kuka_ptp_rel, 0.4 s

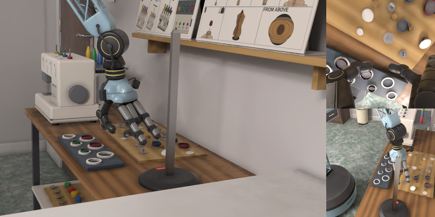R joints -9 52 -14 95 29 31 33, 796 -7 57, 10 5 -99, 54 -84 1, 39, tips 0 -33 158, 30 123 158, 0 30 161, -30 123 158. Torso joints 504. Camera 507 -1286 418, 31 93 -21, 95 -31 4

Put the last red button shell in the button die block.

PTP_REL {A1 3.60, A2 5.86, A3 1.76, A4 -12.52, A5 3.08, A6 0.66, A7 2.16}
